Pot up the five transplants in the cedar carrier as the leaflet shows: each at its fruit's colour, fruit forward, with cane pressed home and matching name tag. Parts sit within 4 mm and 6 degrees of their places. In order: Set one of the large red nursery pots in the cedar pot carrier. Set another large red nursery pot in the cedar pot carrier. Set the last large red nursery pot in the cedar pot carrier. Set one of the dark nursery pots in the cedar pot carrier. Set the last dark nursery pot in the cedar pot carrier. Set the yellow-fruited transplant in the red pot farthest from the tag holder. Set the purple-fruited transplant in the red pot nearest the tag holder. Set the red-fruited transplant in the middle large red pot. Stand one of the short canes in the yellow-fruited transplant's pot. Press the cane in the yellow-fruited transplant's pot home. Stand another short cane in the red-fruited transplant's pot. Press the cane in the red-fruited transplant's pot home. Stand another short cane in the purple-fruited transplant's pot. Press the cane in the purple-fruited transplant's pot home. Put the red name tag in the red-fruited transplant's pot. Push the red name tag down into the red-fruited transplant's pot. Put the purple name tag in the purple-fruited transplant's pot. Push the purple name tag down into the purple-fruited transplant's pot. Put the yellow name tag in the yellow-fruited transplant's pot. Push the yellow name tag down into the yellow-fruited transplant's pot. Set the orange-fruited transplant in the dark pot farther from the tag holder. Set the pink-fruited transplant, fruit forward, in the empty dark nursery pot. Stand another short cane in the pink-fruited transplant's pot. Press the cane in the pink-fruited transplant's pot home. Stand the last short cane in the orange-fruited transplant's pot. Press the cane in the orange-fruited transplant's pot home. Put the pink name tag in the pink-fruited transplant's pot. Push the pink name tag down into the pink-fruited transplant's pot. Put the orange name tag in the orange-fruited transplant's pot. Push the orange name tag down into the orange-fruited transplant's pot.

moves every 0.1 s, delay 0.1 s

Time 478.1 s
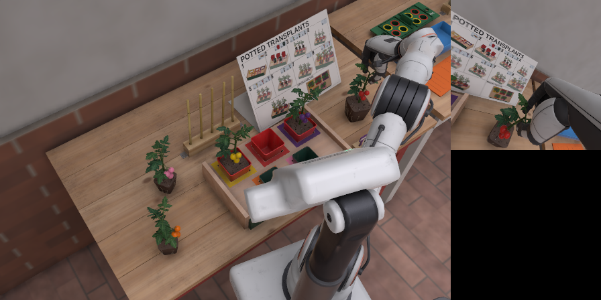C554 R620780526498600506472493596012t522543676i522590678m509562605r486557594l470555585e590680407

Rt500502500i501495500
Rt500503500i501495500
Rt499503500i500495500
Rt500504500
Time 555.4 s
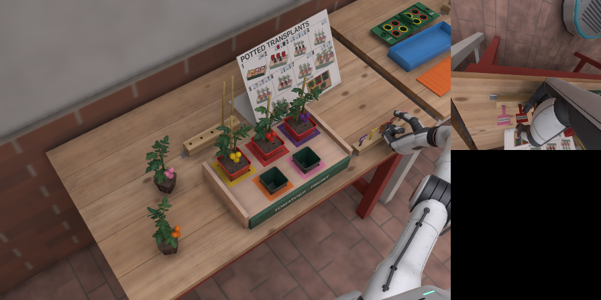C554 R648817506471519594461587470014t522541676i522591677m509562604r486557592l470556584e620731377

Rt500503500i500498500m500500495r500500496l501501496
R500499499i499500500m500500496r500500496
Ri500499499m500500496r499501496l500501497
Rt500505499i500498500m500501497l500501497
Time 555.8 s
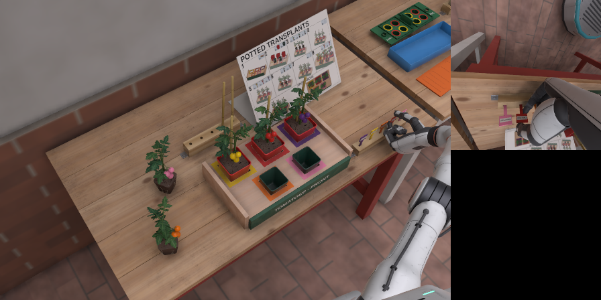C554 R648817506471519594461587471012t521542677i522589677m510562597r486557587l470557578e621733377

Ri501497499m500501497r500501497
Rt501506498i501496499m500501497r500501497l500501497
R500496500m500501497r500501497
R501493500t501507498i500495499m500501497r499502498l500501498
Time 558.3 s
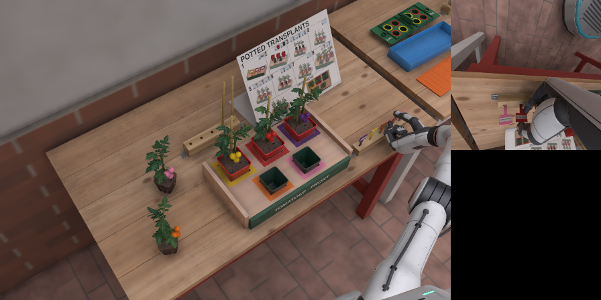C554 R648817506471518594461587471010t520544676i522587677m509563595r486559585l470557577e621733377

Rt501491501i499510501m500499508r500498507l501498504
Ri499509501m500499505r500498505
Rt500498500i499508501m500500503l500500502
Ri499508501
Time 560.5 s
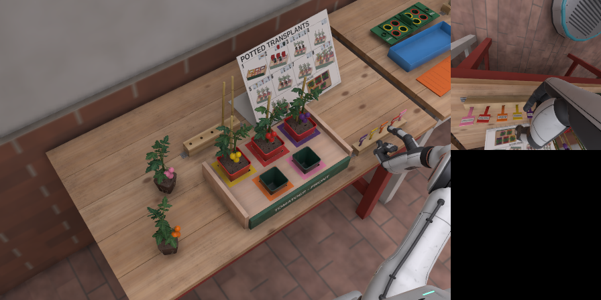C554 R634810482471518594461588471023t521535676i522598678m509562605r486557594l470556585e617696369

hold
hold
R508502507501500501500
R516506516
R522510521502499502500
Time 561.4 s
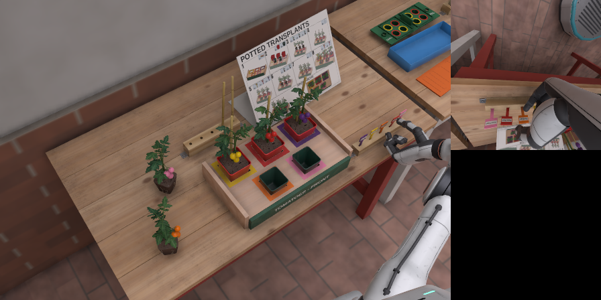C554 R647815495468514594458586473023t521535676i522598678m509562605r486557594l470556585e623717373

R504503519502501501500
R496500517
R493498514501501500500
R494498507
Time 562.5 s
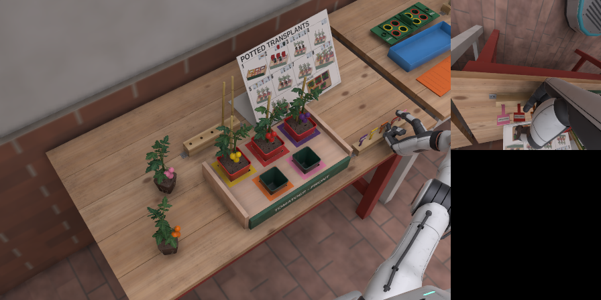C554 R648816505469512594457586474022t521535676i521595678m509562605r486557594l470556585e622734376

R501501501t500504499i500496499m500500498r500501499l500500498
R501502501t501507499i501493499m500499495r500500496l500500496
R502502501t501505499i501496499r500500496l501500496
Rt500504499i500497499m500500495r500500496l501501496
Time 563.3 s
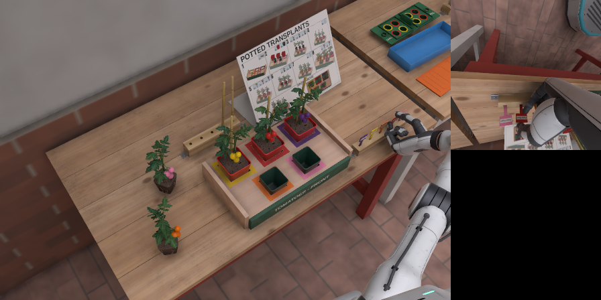C554 R649817506469512594457586474011t521542676i522588677m509561596r486557586l470557578e622738376

Ri500498499r500501497
Rt501503499i500497499m500501497r499501497l500501498
R500496500m500501497r499502498l500501498
R500493500t501505499i501496500m500502498r500502498l500501498
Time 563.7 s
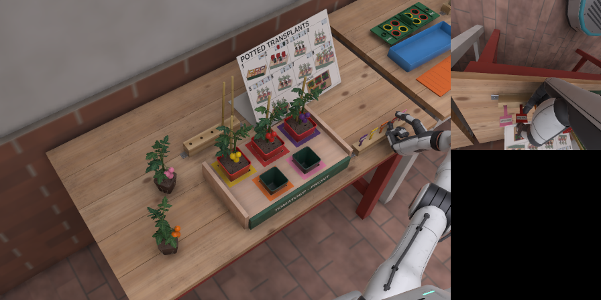C554 R649817506469512594457586475011t521542676i522588677m509562592r486558582l469558575e622738376

R501491500m500502498r500502498
R501491500t500502500i501494499m500501499r500502498
R500494499t500502500i501492498
R499497499t500503500
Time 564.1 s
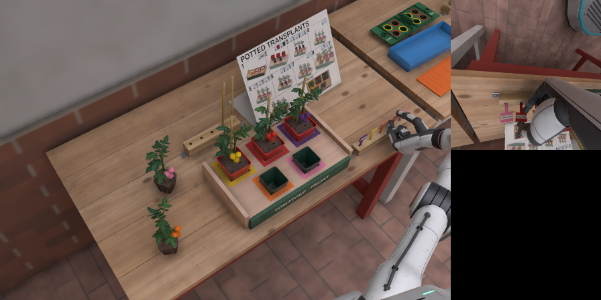C554 R650815506469512594457587475011t522544675i522588678m509564589r486560580l469559573e622737376

Rt500505499i500495499
Rt500503500i500498500m500500501r499500500
Rt500502500i500499500m500499503r500499502l501499502
Rt500501500m500499505r500498504l501499503
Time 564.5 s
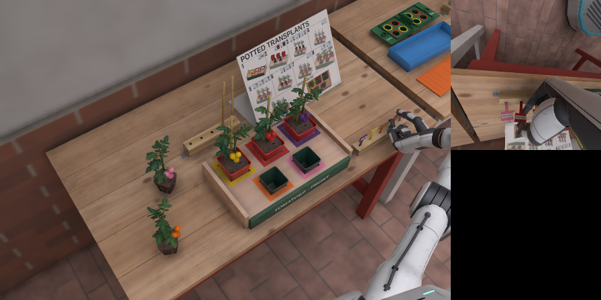C554 R650815506469512594457586475011t521544676i522587677m509564589r486561580l469559572e622736376

R500498499t500502499i500496499m500499505r500499504l501499504
Rm500500504r500499503
hold
R499497498
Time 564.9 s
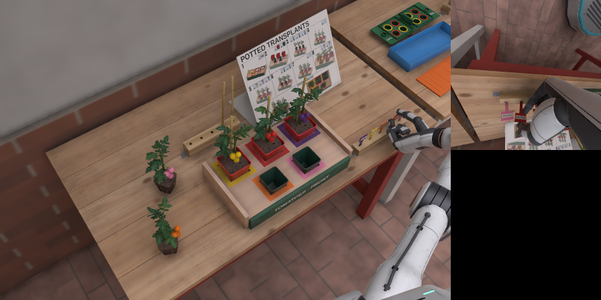C554 R650815506469512594457586475010t521543676i522588678m510562594r486559584l469558576e622737376

R499488499m499500501r500500501l501499501
R499478499
R494470497
R486466493
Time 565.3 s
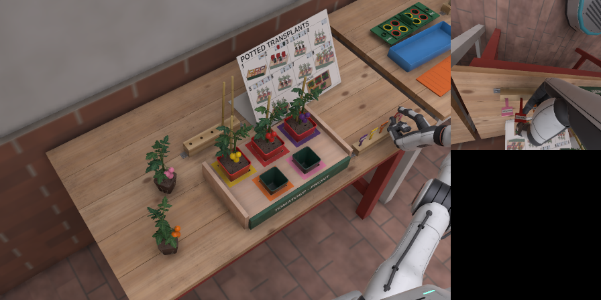C554 R650810506469512594457587475010t521543676i522587678m509562596r486559586l470557578e622732376

R477462490
R469461486t501504499
R462467484499500501500i501495499m500500499r500500499l500501499
R456474482t501505500m500500498r500501498l500501498
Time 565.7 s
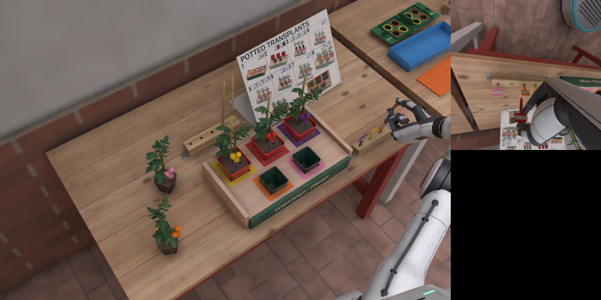C554 R641795502470511595457587476010t521543676i522587678m509562596r486559586l470557578e618707374

R453484481t500506499i501494498m500501497r499501497l500501498
R451492480t500507499m500501497r499501497l500501497
R451497480m500501497r500501497
R451498480499499501500m500500497r500501497l500501498
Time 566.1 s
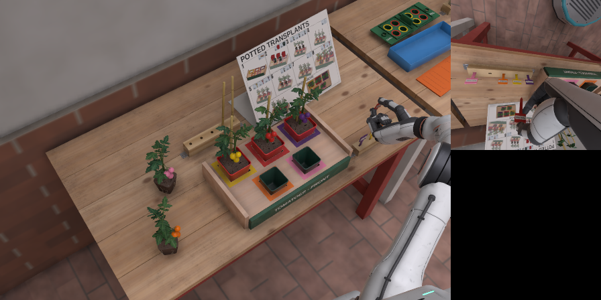C554 R621787494470512595456586475010t521544676i522586677m509563593r485560583l469558575e608687369

R451499479i501494499r500501498l500501498
R450499479500499501500
R451499479
R452499479
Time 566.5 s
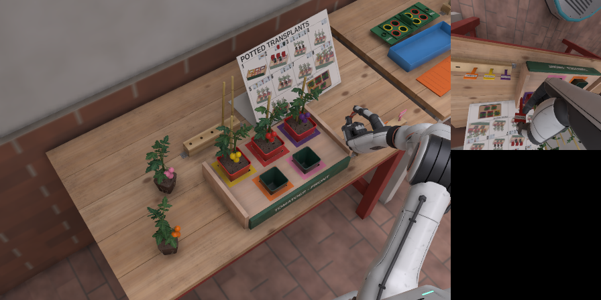C554 R602787486470512595455586475010t521544676i523587678m509563590r486561580l469559573e598676365

R451499479499500501500
R451499480
R451500480
R452501480500499501500
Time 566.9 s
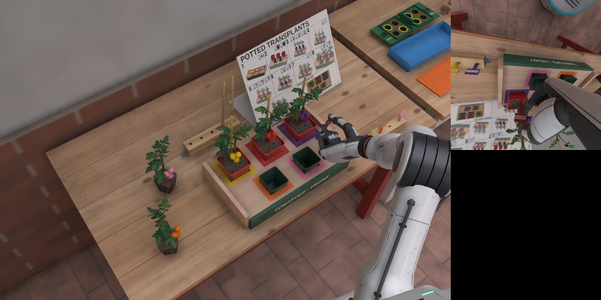C554 R581787477471512595454585475009t521544676i523587678m509563590r486561580l468559572e587668361

R454502480
R457502481
R466502485
R477502489499499501500
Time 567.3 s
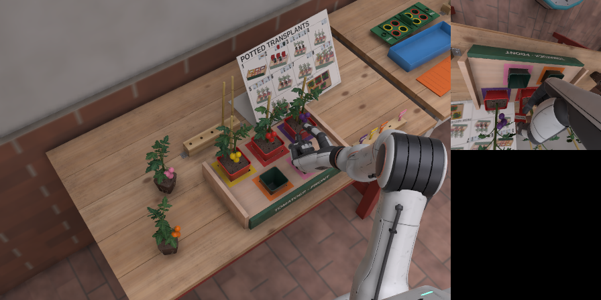C554 R558788468471512595454585475009t521544676i523587678m509563590r486561580l468559572e578664358

R488500494
Rt501505499
Rt502503499i500496499m500500501r500500501l501499501
Rt501502499m500500503r500499503l501499503
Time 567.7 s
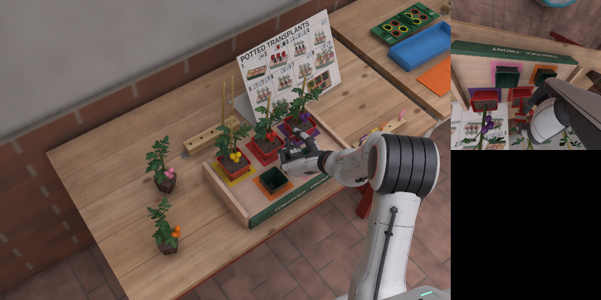C554 R552789465471513595453585474010t521544676i523587678m509563590r486561580l468559572e575663357

Rm500499505r500499504l501498504
Ri500497499r500499503
hold
Rm500500502r500499501l501500501
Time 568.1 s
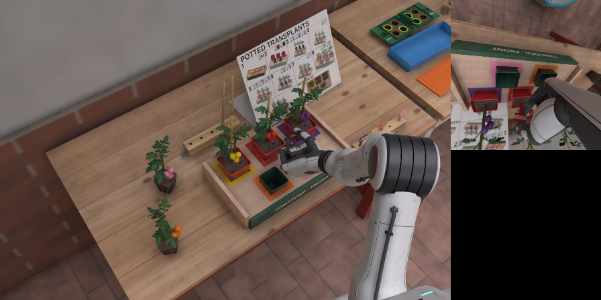C554 R552789465470513595453584474010t522543676i522587678m509562594r486560584l469557576e575663357

hold
hold
R493502508501501500500
R486505517502501500500
R483508520
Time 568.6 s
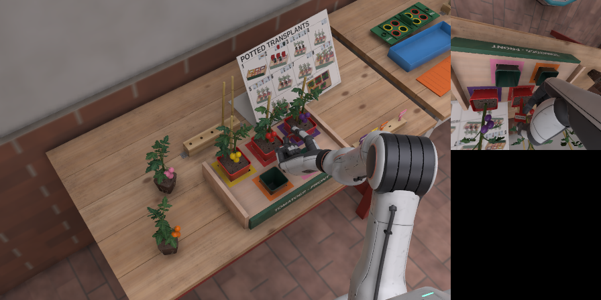C554 R550790468471512595453585475010t522543676i522587678m509562596r486558585l470557577e575664358

R484508518501500500500
R489508511t500505499i501495499
R494509503i501494499m500501498r500501498l500501499
R497508499t500506499i501493498m500501497r500501497l500501498
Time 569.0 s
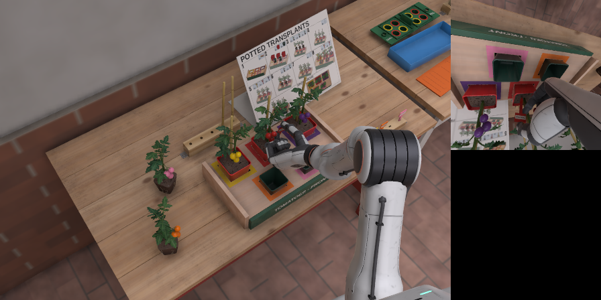C554 R544794475471511595453585476009t522544676i522587678m509562596r486559585l470557577e572668364

R498505499t500503500i500496499
Ri500497499m500500501r499500500l501500500
Ri500499500r500500502l501499502
Rt501507499i500498500
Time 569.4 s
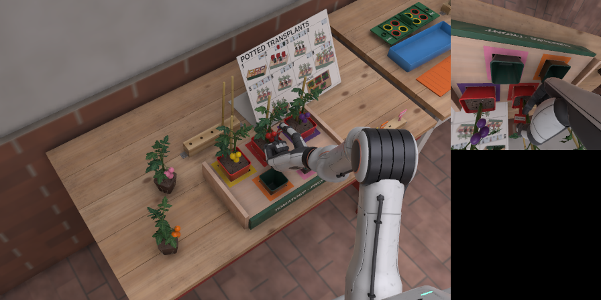C554 R543796474471510595453585476011t521541677i522585677m509563594r486559583l469558576e571670366

Rt501508498
Rt501508498i500496499m500500499r499500499l500501499
R501498499t501509498i500495499m500500498r499501497l500501498
R501497499i501495498m500501497r500501496l500501497
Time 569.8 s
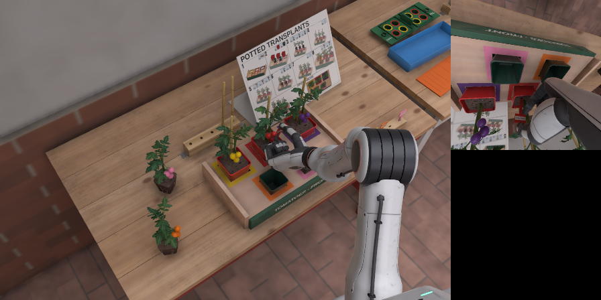C554 R543796474471511595453585476010t521542677i522585678m509563594r486559584l469558576e571670366

Rt502507498i501496498m500501497r500501497
Rt501503499i501497499m500500499r500500499
R499501499i500497499m500499502r500499502l501499502
R499503499m500499504r500499503l501499503
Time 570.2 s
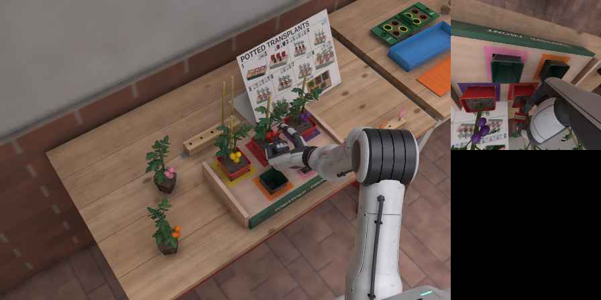C554 R543795474471511595453585476010t522543676i522587678m510563591r486560581l469558574e571670366

R499503499r500499503
hold
Rt500507499i500498500
Ri500497500r500501499
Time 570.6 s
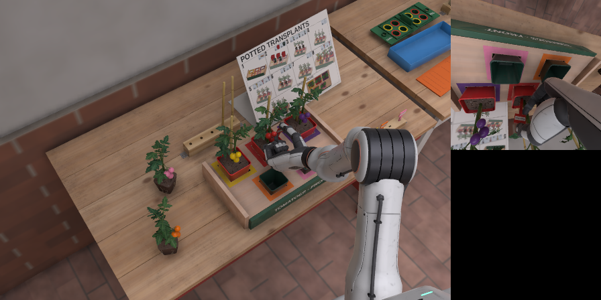C554 R543796475471510595453585476011t521541677i522585677m510562595r486559585l469557577e571670366

Rt501509498i501496499m499500498r500501498l500501499
R501498499t501510498i501495499m500501497r500501497l500501497
R502496500m500501496r499501497
Rr499501497l500501498
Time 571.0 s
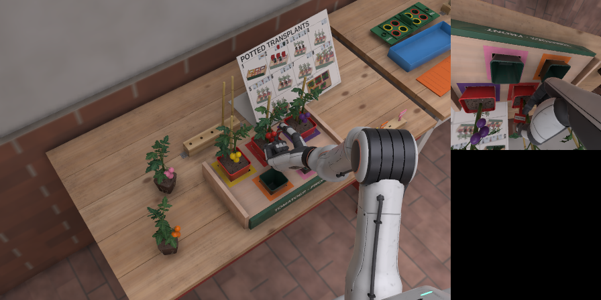C554 R543796475471511595453585476010t521543677i522585678m509563592r486560582l469558575e571670366

R500499499t500506498i500495498
R499502499t500503499i500497499m500500501r500500501l501500500
R499503499t500502499m500499503r500499503l501499502
R499502499m500499504r500499503l501498503
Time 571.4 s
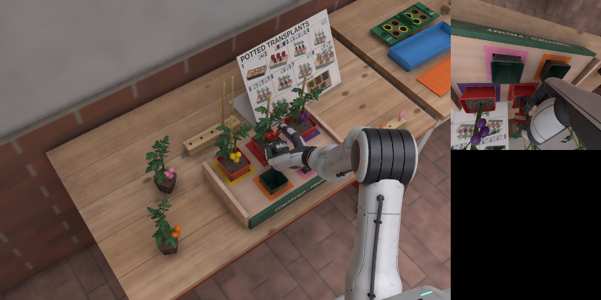C554 R543796475471511595453585476010t521543677i522586678m510563591r485560581l469559574e571670366

Rm499499504r500499503l501499503
hold
hold
hold
R497500498501500496500
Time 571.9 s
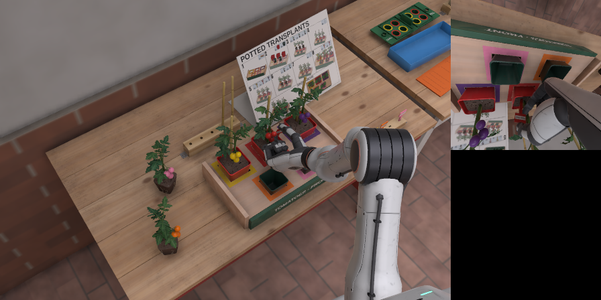C554 R543797475471511595453585476010t521543676i522586678m509562595r486559585l469558577e571671367

R494502498502499491500
R492503498501499488500
R494502499500499488500m500500501
R496500499500500493500t500501500i500499500
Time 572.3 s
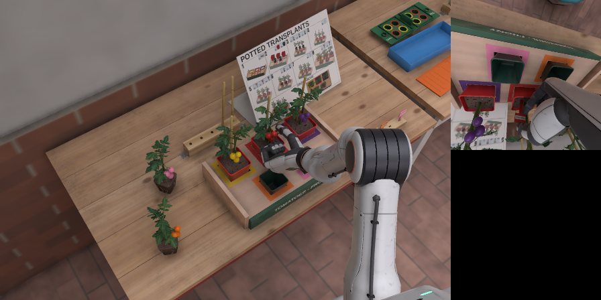C554 R541798475471512595463590477010t521543676i522586678m509562595r486559585l469558577e568670366

R498498499499500498500t499500500i500502501m500500499
R500497499495500501500t500499500i500503501m500500499
R502495499491501503500t500498500i499504500
R503495499488501503500t500498500i499504500
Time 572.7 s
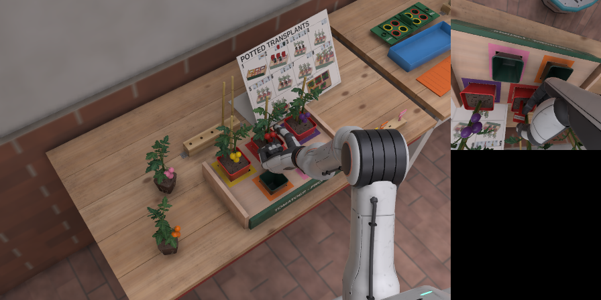C554 R540798474471517594469591474011t521541677i523586678m509562595r486559585l469558577e566669364

R503496499488501503500i499504500
R503495501488501503500t500501500i499504500m500500502r500500501l500500501
R502496500488501503500m500500503r500500503l500499502
R500499498491501503500m500498505
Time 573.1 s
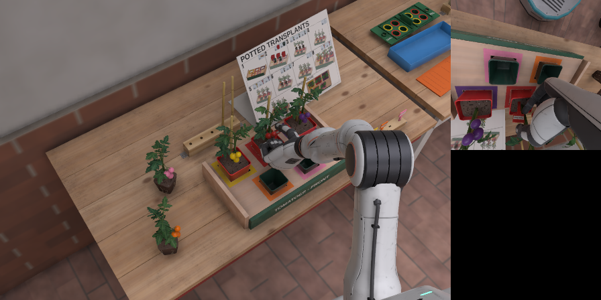C554 R540797474472532590464584459015t521540677i522591678m509562595r486559585l469558577e568667363

R497503496493501502500m500498505r500500503l500500502
R496504496494501502500m500499504r500500503l501500502
R495504496494501502500m500501503r500500503l501500502
R496504496494501501500t501501500r500500503l501500502
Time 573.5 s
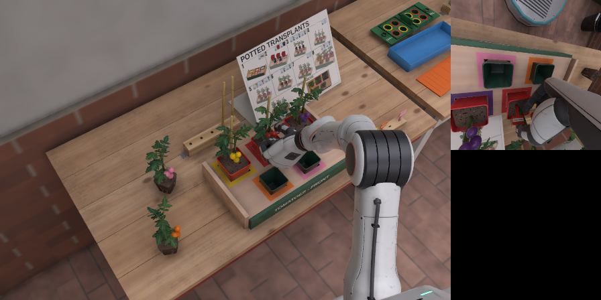C554 R539798473472542586461577450015t520540677i521593678m509560601r486559589l469557580e568668363

R498503496495501501500t502499500i500502500m500501502r500499502l500500502
R502498494t502495500i500505500m499501502r500499502
R506492491t502495499m499501502l500499502
R508490486r500499501l501499501
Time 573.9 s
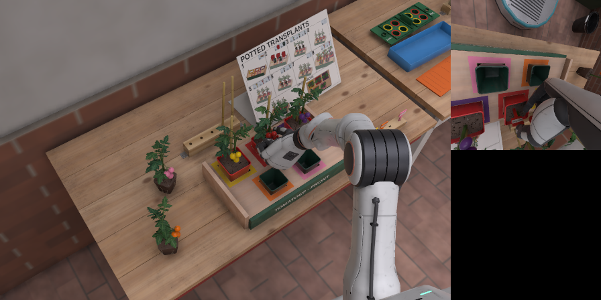C554 R539800471472547584459573445019t521537677i522595678m509561604r486558592l469557583e567668364

R508491483t500499500l501499501
R507494486
R505497492
R502499496t500501500
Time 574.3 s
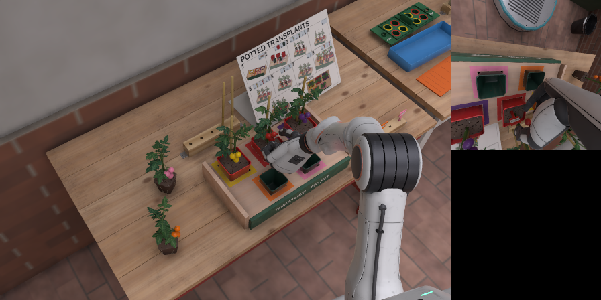C554 R542796465472547584459573445024t522534677i522597678m509562605r486557594l470555584e569664359

hold
hold
hold
R511497492t499501500i499500500
R522495487501499500500
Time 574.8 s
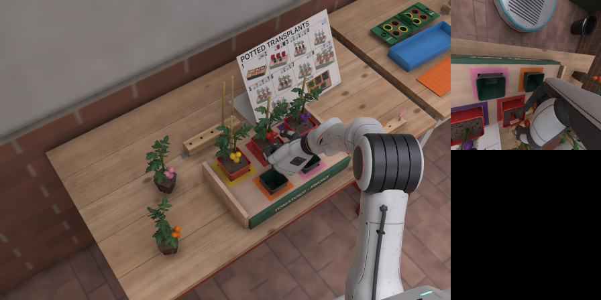C554 R542796464472547584459573445024t522535677i522597678m509562605r486557594l470555584e569663358

R537497493504499501500
R546502503505499501500
R552504508506498500500
R554504508506498500500
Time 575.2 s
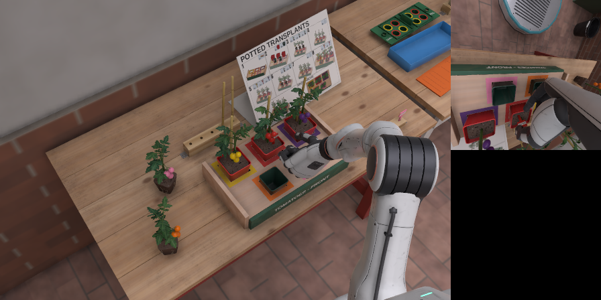C554 R554795462471544585459575448023t521535677i521597678m509562605r486557594l470555584e576663357

R553504507506499500500
R554504508507499500500
R552503508507499500500
R552503508506499500500i501500500
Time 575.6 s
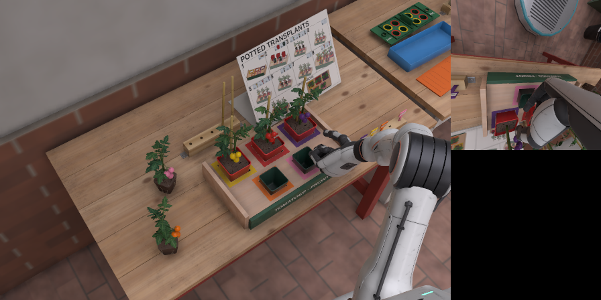C554 R580797467467534588460579454023t521535677i521597678m509562605r486557594l470555584e588668360

R553503508506499500500
R553504508507499500500
R552505507507499500500
R551507507507499500500i499500500
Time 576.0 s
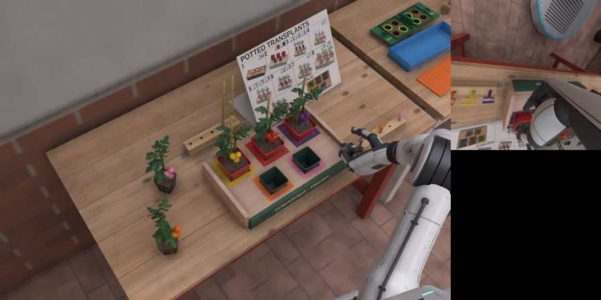C554 R603798471465526590460583461023t521535677i522597678m508562605r486557594l470555584e601676363

R544517506507499499500
R533528505507499499500
R518530502506499500500
R506524500504500500500
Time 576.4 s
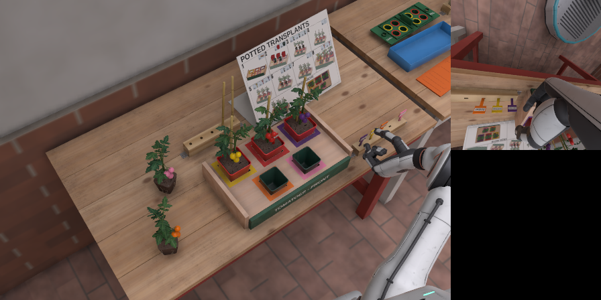C554 R622806474462517591461586468023t521535677i522597678m509562605r486557594l470555584e614689367

R499512499
hold
R499499499
hold
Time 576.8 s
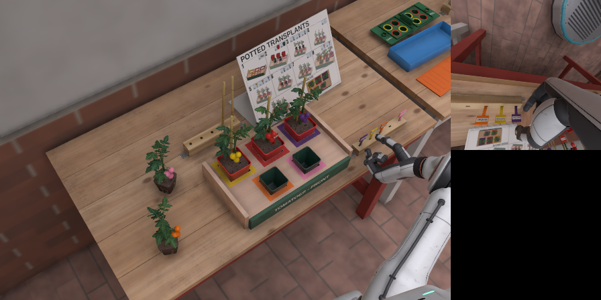C554 R624812475461513591461587471023t521535677i522597678m508562605r486557594l470555584e616695369

hold
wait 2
R492505505499500500500
R485510510498499500500
R483509514
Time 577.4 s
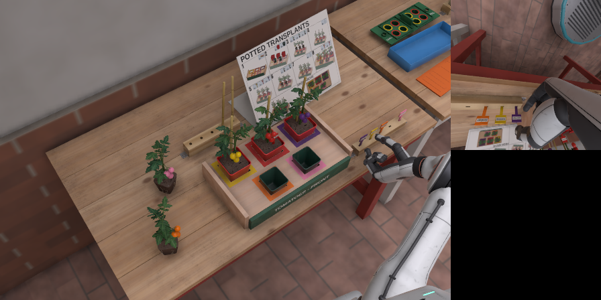C554 R623813475462514591461587470023t521535677i522597678m509562605r486557594l470555584e616696369

R487504514499500500500
R489501512
R491499510
R495499505
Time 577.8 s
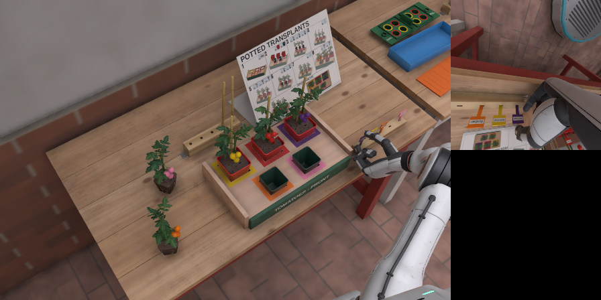C554 R617816482461516591461587468023t521535677i522597678m508562605r486557594l470555584e613699373

hold
hold
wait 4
R501499500t501501500i500498500
R503500501t501505499i500494499m500500498r500500498l500501498
